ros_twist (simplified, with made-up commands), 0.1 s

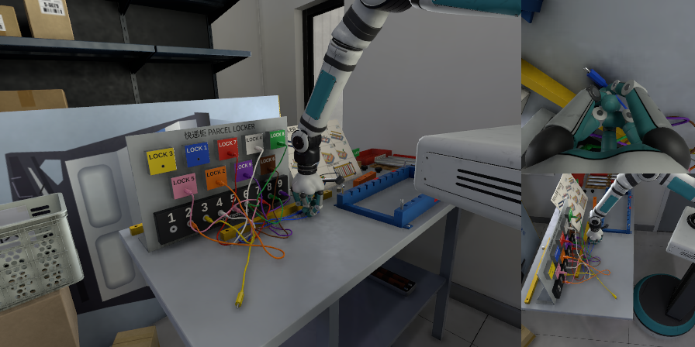R 628 163 14, 11 -6 -99, -19 98 -8, 25, tips 0 17 122, 4 2 142, -15 -21 75, 13 -15 97, -6 1 143. Base. Camera -130 504 386, 94 -23 -27, -26 -96 -7

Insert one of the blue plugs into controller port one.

twist: {linear: {x: -0.027, y: -0.096, z: -0.004}, angular: {x: -0.17, y: 0.04, z: -0.31}}
gripper: {position: 0.032}
thumb: {thumb_x: 0.000, thumb_y: 0.000, thumb_z: 0.000}
index: {index_x: 0.000, index_y: 0.000, index_z: 0.000}
middle: {middle_x: 0.000, middle_y: 0.000, middle_z: 0.000}
ring: {ring_x: 0.000, ring_y: 0.000, ring_z: 0.000}
little: {little_x: 0.000, little_y: 0.000, little_z: 0.000}
cmd_vel: {linear: {x: 0.000, y: 0.000}, angular: {z: 0.00}}
